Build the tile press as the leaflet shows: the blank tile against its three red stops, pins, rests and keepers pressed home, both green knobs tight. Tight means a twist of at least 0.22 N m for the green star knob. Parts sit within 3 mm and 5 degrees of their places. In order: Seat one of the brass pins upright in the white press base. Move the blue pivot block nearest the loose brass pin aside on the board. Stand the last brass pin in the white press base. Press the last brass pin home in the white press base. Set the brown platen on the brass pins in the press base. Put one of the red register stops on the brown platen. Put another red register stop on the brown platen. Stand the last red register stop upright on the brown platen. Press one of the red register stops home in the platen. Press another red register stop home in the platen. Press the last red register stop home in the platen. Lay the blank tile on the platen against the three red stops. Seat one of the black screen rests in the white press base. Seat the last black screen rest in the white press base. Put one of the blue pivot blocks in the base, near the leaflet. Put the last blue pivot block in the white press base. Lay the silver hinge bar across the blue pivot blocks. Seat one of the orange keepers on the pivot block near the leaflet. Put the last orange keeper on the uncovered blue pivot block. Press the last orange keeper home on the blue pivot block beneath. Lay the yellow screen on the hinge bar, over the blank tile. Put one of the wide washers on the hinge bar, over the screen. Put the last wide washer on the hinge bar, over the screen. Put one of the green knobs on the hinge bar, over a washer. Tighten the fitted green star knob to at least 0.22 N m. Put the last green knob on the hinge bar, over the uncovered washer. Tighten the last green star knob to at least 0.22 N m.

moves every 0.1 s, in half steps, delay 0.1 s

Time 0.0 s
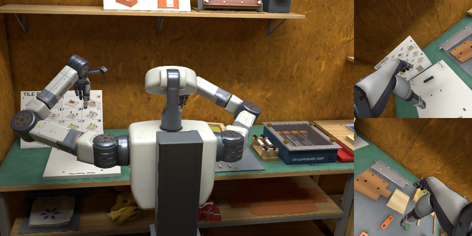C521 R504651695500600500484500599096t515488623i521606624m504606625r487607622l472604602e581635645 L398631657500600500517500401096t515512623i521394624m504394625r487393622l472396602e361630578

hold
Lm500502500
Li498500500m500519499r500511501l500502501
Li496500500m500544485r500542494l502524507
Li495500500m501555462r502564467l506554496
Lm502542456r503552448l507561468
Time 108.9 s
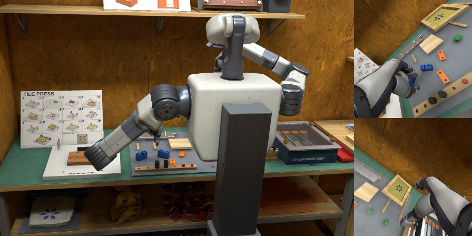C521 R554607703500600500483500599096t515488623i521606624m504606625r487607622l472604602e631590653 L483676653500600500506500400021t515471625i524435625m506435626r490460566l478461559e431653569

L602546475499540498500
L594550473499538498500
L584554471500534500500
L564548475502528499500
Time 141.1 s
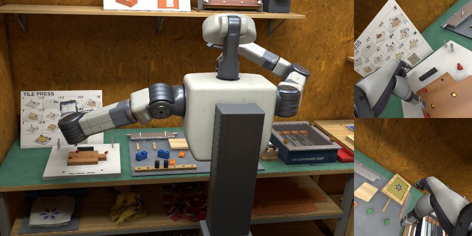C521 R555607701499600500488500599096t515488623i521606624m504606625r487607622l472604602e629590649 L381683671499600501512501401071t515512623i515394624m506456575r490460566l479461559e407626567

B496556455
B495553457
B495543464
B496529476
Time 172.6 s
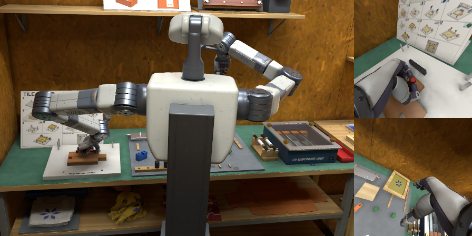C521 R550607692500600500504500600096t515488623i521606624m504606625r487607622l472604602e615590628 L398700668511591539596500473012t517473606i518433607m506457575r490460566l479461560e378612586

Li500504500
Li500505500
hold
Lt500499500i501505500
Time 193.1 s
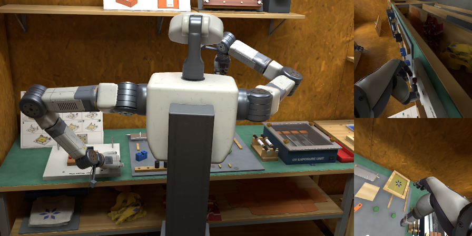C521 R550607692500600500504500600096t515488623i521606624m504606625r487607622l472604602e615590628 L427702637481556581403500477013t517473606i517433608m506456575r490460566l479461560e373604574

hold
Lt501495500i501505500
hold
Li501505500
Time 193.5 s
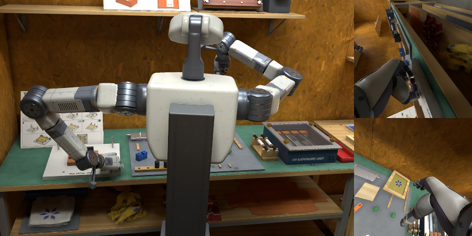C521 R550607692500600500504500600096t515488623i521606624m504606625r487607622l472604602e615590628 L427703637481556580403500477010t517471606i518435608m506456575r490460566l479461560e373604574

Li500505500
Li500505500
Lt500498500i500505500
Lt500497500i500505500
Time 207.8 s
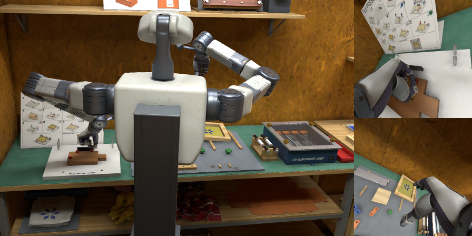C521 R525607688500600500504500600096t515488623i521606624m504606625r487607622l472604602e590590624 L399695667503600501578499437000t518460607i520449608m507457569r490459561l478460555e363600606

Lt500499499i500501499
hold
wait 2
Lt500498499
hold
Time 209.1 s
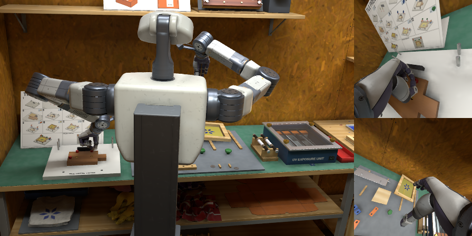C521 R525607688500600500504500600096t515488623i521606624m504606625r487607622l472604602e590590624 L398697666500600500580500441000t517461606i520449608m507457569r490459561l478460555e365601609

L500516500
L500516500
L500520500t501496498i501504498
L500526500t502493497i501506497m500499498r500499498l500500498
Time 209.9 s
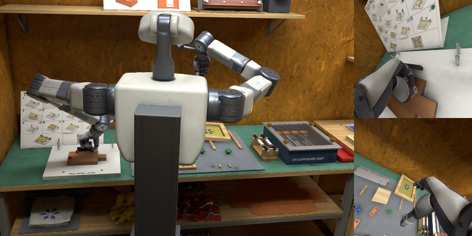C521 R525607687500600500504500600096t515488623i521606624m504606625r487607622l472604602e590590623 L399699667500600502580502441000t517460604i520450605m507456566r490458558l478459553e366602610

Lm500499498l500499498
hold
hold
L497520495t502494499i501505499l500500501
L497508495t501499501i499498501m500501504r500501502l501502502
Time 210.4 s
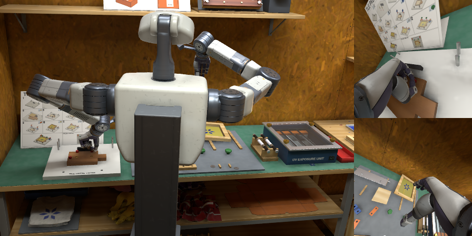C521 R525607687500600500504500600096t515488623i521606624m504606625r487607622l472604602e590590623 L399699667500600502580502441000t517460604i520450605m507455563r490457556l478458551e366603610

L498496496t501505502i499491502m500500506r500502506l501501504
L499486498t501508503i498489503m500502508r500502508l500502504
L499484498t500507502i498489502m500500505l500501504
Li499495501m499500505r500501504
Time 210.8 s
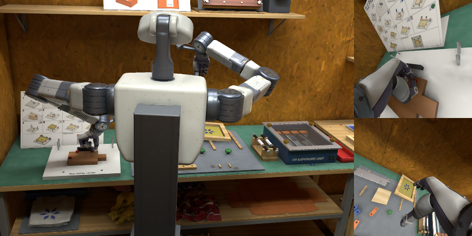C521 R525607689500600500504500600096t515488623i521606624m504606625r487607622l472604602e590590624 L398698667500600500580500441000t518464606i519443607m507456569r490459562l479460555e365602609

Lr500500502
Li500501500l500500502
Lm500500501
hold
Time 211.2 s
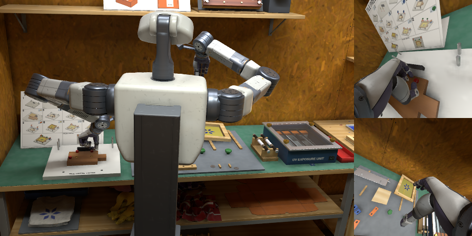C521 R525607688500600500504500600096t515488623i521606624m504606625r487607622l472604602e590590624 L398696666500600500580500441005t517468607i518438608m506456574r490460566l478461557e365601608

L497498499l501500501
L480492497
L460488494t500495500i500505500e480484475
L438490490
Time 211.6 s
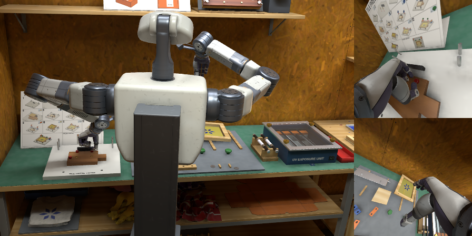C521 R525607688500600500504500600096t515488623i521606624m504606625r487607622l472604602e590590624 L397696666500600500580500441005t517468607i518438608m506457574r490460566l479461559e364601608

L425496487i501505500
L431504489i501505500e467506445
L449506493i501505500
L473506496t500499500i500505500
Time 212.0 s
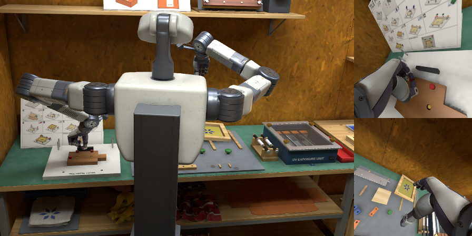C521 R525607688500600500504500600096t515488623i521606624m504606625r487607622l472604602e590590623 L385695664500600500580500441000t517463607i519444608m506457574r490460566l479461559e358599599

L491502500500500500500t500498499
Lt500496499i500502499
Lt500495499
Lt500496500
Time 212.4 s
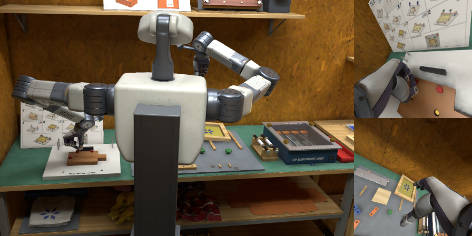C521 R525607688500600500504500600096t515488623i521606624m504606625r487607622l472604602e590590624 L381695664500600500580500440000t517461606i519448608m506456574r490460566l479461559e357600596

Lt501500499i501503499
Lt501499499i501504498m500500497r500500497l500500498
hold
Lt500498499m500500497r500500497l500500497
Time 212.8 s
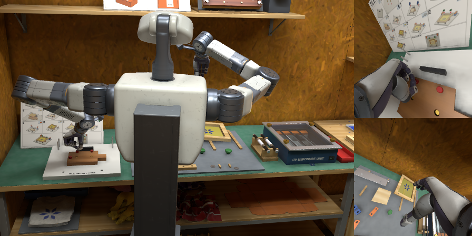C521 R525607688500600500504500600096t515488623i521606624m504606625r487607622l472604602e590590624 L381695664500600500580500441000t518460606i520449608m506456573r490460565l479461559e357600596

L500504500m500500497r500500497
L499508498r500499498
L499514498m500500498l500499499
L501516497r500499499
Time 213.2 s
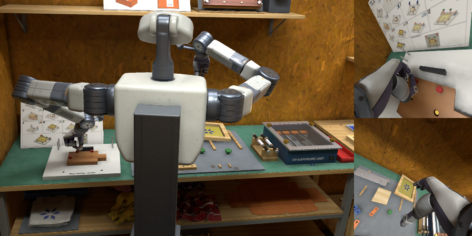C521 R525607688500600500504500600096t515488623i521606624m504606625r487607622l472604602e590590624 L381696664500600500580500441000t518460606i520449608m506456569r490459562l479460556e357600596

L502516499
L500514500i500502499
L499518498t501496498i501504498
L499524498t501493497i501507497m500500498r499500498l500500499
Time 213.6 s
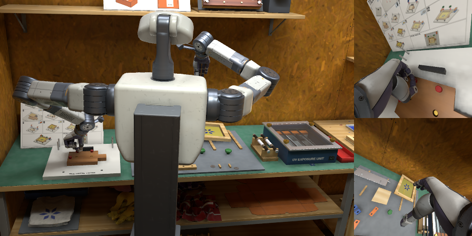C521 R525607688500600500504500600096t515488623i521606624m504606625r487607622l472604602e590590624 L381698664500600501580500441000t517460606i520449607m506456569r490459561l479460555e357601597

L499528498m500500497r499500497l500499498
L499532498t501493497m500500497
L499534498m500500497r500499497l500499498
Lm500499498l500500498
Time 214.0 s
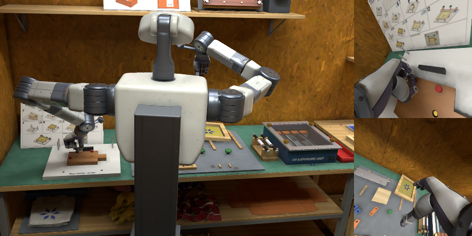C521 R525607687500600500504500600096t515488623i521606624m504606625r487607622l472604602e590590624 L381698664500600502581501441000t517460604i521450605m506456566r490459558l478459553e358602597

Lm500499498
Lr500499499
hold
L501530497
L501520497t501496500i499502500m500500502r500501502l501500501
L501508497t500502502i498495502m500501507r500503504l501502503
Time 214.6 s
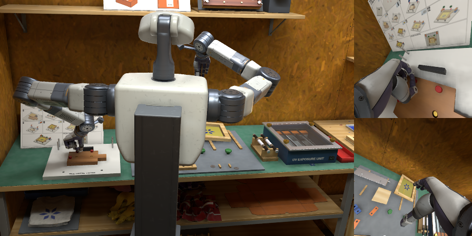C521 R525607687500600500504500600096t515488623i521606624m504606625r487607622l472604602e590590623 L381699664500600502581502441000t517460604i521450605m506455563r490457556l478459551e358602597

L499496498t500507503i498489503m500500508r500502508l501502507
L496486497t500508503i498488503m500501508r500501507
L498486496t500507502i498489502m500500505
L501490497t500503500i499496500r500500502l500500502
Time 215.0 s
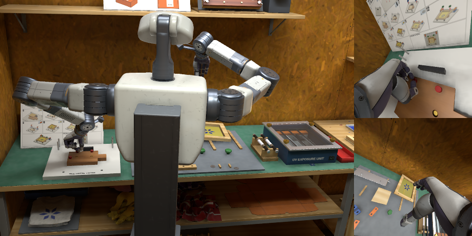C521 R525607689500600500504500600096t515488623i521606624m504606625r487607622l472604602e590591624 L381698664500600500580500441001t517465606i519441607m506456571r490460563l479461557e357601596

Li499500500r500500502
Li500502500r500500501
hold
hold
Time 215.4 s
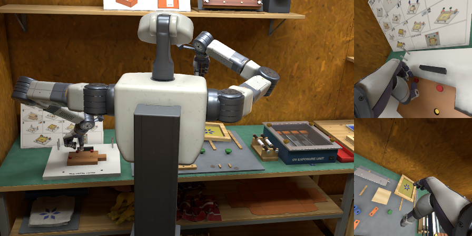C521 R525607688500600500504500600096t515488623i521606624m504606625r487607622l472604602e590590624 L381696663500600500580500441006t517468606i518437608m506456574r490460566l478461559e357601596

L495492482500492500500
L492486463500482500500t500495500i500505500
L485488442500472500500
L484496431500468500500i500505500e488496473
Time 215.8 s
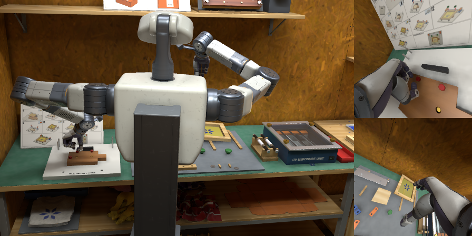C521 R525607688500600500504500600096t515488623i521606624m504606625r487607622l472604602e590590624 L380695660500600500583500445005t517468606i518439608m506456574r490460566l478461559e356601594

L484504436500470500500i501505500e490498476
L488508452500478500500t500499500i501505500e494500485
L493508474t500499500i501505500
L497504490497496499500t500501499i500502499
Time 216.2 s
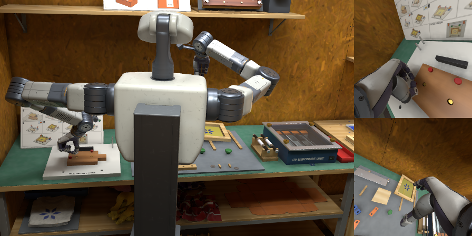C521 R525607688500600500504500600096t515488623i521606624m504606625r487607622l472604602e590590623 L378695649500600501592500461000t517463606i519446608m506456574r490460566l478461559e354600589

Lt501497498i501504497m500500498r500500498l501500499
Lt501494497i501507496m500500497r500500497l501500497
Lt501492497m500500497r500500497
Lt500496498i500504498m500500497r500500497l501500497
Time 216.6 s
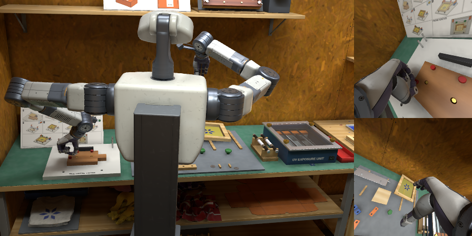C521 R525607688500600500504500600096t515488623i521606624m504606625r487607622l472604602e590590623 L377695647500600499593499463000t518461605i520450606m506456572r490460564l479461558e353600589

Lt500499500i500501500m500500497r500500497l501500498
Lm500500497r500500497l500500498
Lm500500497r500499498l500499499
L499502498m500500499
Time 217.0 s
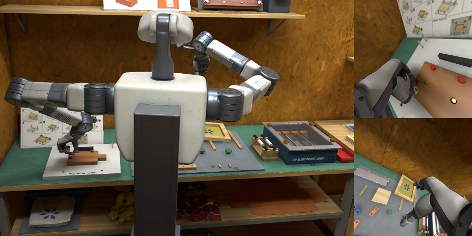C521 R525607688500600500504500600096t515488623i521606624m504606625r487607622l472604602e590590623 L377695647500600499593500463000t517462606i519450607m507456568r490460560l479461555e353600589

L500508496i500501499l500499500
L502512495
L501514497
L502516499m500500501
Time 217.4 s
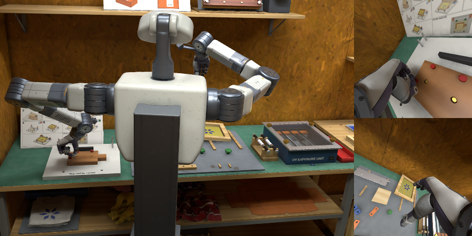C521 R525607688500600500504500600096t515488623i521606624m504606625r487607622l472604602e590590623 L377697647500600500593500463000t517462606i519450607m507456567r490459560l479460554e353601589

L500516500r500500501
L501518497t500497499i500502500l500500501
L499522498500500500500t501494498i501505498m500500499r500499500l501500500
L499526498t501493498i501506498m500500497r500499498l500500498
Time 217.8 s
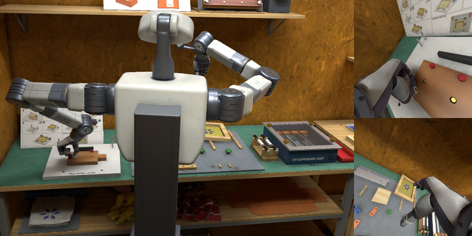C521 R525607688500600500504500600096t515488623i521606624m504606625r487607622l472604602e590590623 L377698647500600500593500463000t517461605i520450606m507456568r490459561l479460555e354601590

L499530498
L499532498t501493498m500500497r499499497
Lm500499498l500499498
L499532498m500499498r500499498
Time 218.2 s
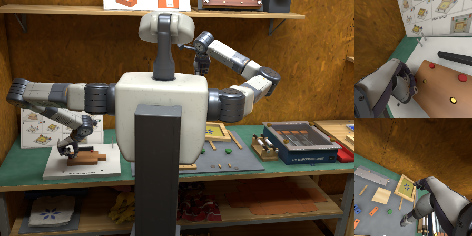C521 R526607687500600500504500600096t515488623i521606624m504606625r487607622l472604602e590590623 L377699647499600502593501463000t517461604i520450605m507456565r490458558l478460553e354602590

Lr500499498
hold
L499530498
L499520498t501496499i500502500m500500502r500501502l500500501
L499506498t500502501i499494502m500503504r500501503l500501503
L499494498t500507502i498489503m499501509r500502508l501502507
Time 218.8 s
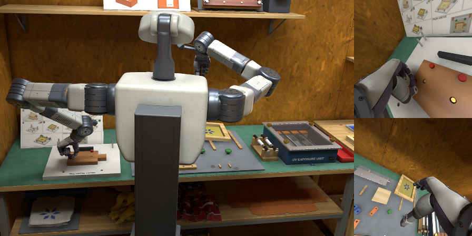C521 R525607688500600500504500600096t515488623i521606624m504606625r487607622l472604602e590590623 L377699647500600502593501463000t517461604i520449605m507455564r490457557l478459552e354602590

L499484498t500507503i498488503r500502507
L499484498i498490503m500499506
Lt500502501i499497501r500501503l500500502
Lt500501500m500500502
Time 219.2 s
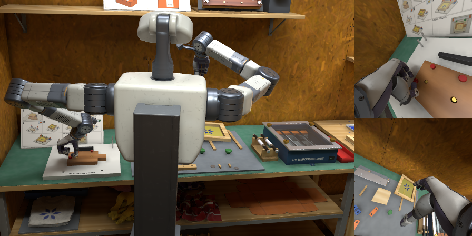C521 R525607688500600500504500600096t515488623i521606624m504606625r487607622l472604602e590590623 L377696647500600500593500463005t517467607i518437608m506456573r490460565l479461558e353601588

Li500502500l500500501
hold
hold
L502488499
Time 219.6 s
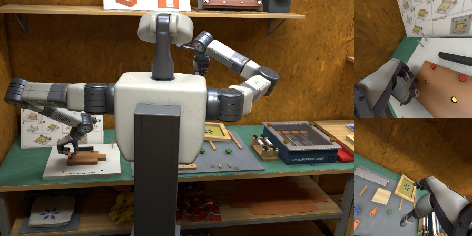C521 R525607689500600500504500600096t515488623i521606624m504606625r487607622l472604602e590590623 L377696647500600500593500463005t517468607i518438608m506457574r490460566l478461559e353601588

L502476499i500500499
L500468500
L500470500
L500480500
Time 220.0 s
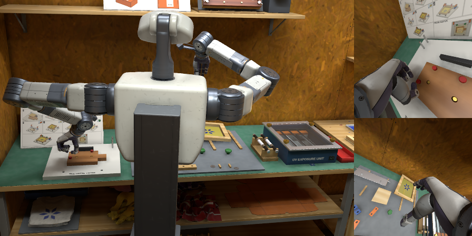C521 R525607688500600500504500600096t515488623i521606624m504606625r487607622l472604602e590590623 L377692646500600500593500463005t517468607i518438608m506457574r490460566l478461559e352600587

L500490500
hold
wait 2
Lt500501502i500497502m500500501
Lt500513511i498482508m500498509r500500504l501501502
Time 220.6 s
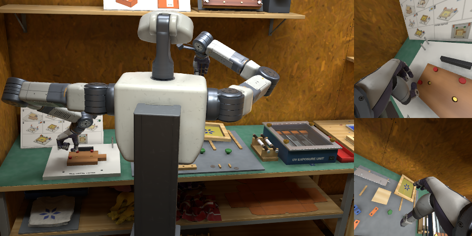C521 R525607688500600500504500600096t515488623i521606624m504606625r487607622l472604602e590590623 L377690647500600500593500463005t517468607i518438608m506457574r490460566l478461559e352599585

Lt500539515i499459508m498473534r498490529l501502514
Lt498558503i501446501m497435538r496456548l497480540
Lt497553490i505455493m498420522r495425538l492438539
Lt496533485i505472490m500442502r497426513l489416509
